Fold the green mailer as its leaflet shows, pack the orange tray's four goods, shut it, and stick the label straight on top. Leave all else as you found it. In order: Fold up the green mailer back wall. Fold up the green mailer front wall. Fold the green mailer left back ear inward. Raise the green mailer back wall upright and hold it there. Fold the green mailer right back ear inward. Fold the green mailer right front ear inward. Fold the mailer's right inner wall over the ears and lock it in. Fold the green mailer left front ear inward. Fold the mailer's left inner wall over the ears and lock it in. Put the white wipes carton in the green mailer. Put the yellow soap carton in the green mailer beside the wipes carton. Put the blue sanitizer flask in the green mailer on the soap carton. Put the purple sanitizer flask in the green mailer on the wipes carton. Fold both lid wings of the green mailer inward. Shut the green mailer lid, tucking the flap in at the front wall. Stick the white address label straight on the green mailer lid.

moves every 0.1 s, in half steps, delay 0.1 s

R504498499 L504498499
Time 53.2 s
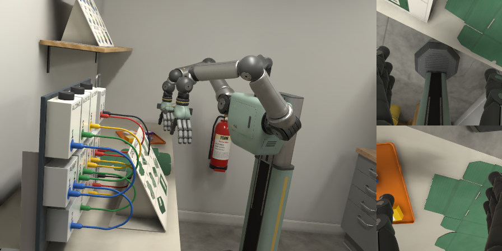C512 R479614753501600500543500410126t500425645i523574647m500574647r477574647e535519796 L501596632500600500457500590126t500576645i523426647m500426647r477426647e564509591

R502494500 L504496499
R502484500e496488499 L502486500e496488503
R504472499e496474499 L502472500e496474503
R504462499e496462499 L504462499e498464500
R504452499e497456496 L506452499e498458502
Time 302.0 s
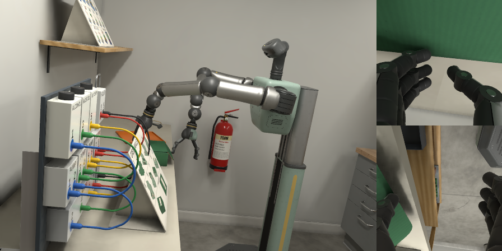C512 R515644714488597478598515512116t500433645i523566646m500566647r477566647e530534794 L447626699473596503515507401020t500520645i523480647m500482646r477482647e533539666

R502534494498502506500 Li500499502
R492518494497502510500 Li500500502
R486512493497504516500t500498500
R486508493499504516500
R490502495t500497499
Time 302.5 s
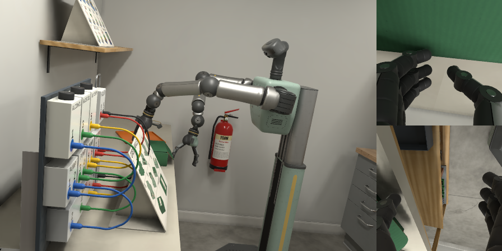C512 R514651713476594476596526509113t500436646i523566646m500566647r477566647e529541792 L446626699473596503515507401020t500520645i523481647m500482646r477482647e533539666

R494498498500500502500t500495499 Li500500501
Li500501501
Rt500494498
R492498498500500502500t500493498
R484500497500500508500
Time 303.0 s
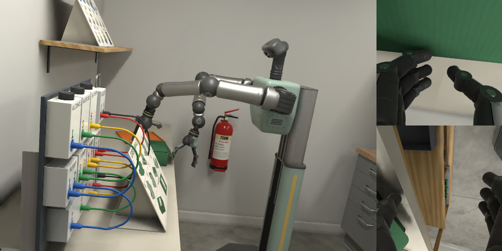C512 R514652713475594476596528509113t500435646i523566646m500566647r477566647e529541792 L446626699472596502515507401020t500520645i523481647m500482646r477482647e533539666

R482490499t500492497
R486472499500500500500 L506514494i500502502
R488458499500500494500t500491497
R488450499501498490500e506460506 L508516494
R484446499501498486500t500491497 L508516494i500503501
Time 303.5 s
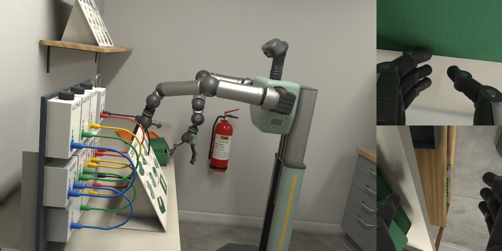C512 R512646713476594476596527510114t500434645i523566646m500566647r477566647e529538793 L446625699472596502515507401020t500520645i523481647m500482646r477482647e533539666

R482444499503498486500 L508516494
R478444499503500488500t500492497 L506516494
R476450497501500490500 Li500503500
R474460497501498490500
R472468494501498490500 L508518494i500503500
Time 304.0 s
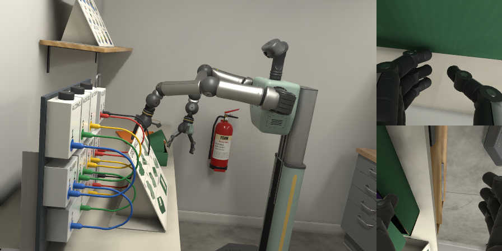C512 R507634713487596477598516512117t500431644i523566646m500566647r477566647e531529794 L445625699472596502516507401020t500520645i523481647m500482646r477482647e533539666

R470478494t500495498
R470484494500500498500 Li500503501
R474488495t500496499 L510516495i500503501
R480494497t500497499
R488498497t500498499
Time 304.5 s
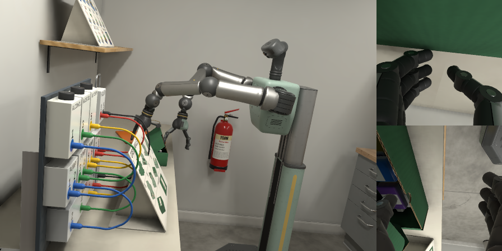C512 R500630712491597477598513514119t500429644i523566646m500566647r477566647e531527792 L445625699471596502516507401020t500520645i523482647m500482646r477482647e533539666

hold
Rt500499500
Rt500499500 Li500502500
hold
R500504502t500499500
R502514506500502502500t500499500
R503522510500502504500t500501500
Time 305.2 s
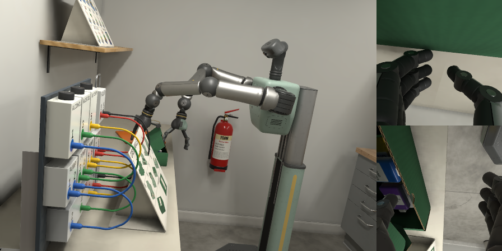C512 R499631712490597477598514513118t500431645i523566646m500566647r477566647e530528792 L445625699471596502516507401020t500520645i523482647m500482646r477482647e533539666

R503524512e500508506
R503518510500500502500 L519498487
L530470470502500498500
L541452452508500496500e500442402
L547452441512500497500i500500499
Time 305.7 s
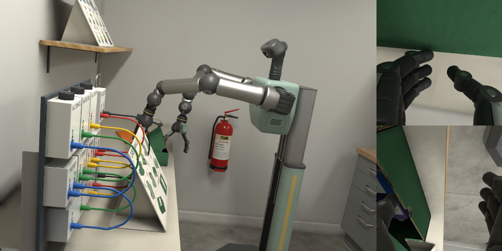C512 R499635715488597477598515513116t500432645i523566646m500566647r477566647e531529793 L449620693473596504516509402020t500520645i523484647m500482646r477482647e532531653

R504498496 L551472453512500497500i500498500
L545492481
L532502502
L518504507
Rt500499500
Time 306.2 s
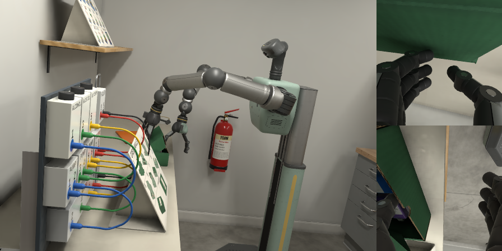C512 R500636714488597477598515513115t500433645i523566646m500566647r477566647e531529793 L458617688474596509516514402020t500520645i523484646m500482646r477482647e534526637

Li500497501
Li500496501
L508506500
L512512503i500496501
L516516505i500496502
